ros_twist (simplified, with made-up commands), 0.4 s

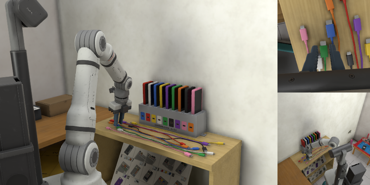R 376 374 34, -6 25 -97, 97 24 1, 22. Camera -184 -921 532, 45 86 -24, 88 -47 -4

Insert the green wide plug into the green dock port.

twist: {linear: {x: 0.003, y: -0.017, z: -0.033}, angular: {x: 0.00, y: 0.00, z: 0.02}}
gripper: {position: 0.022}
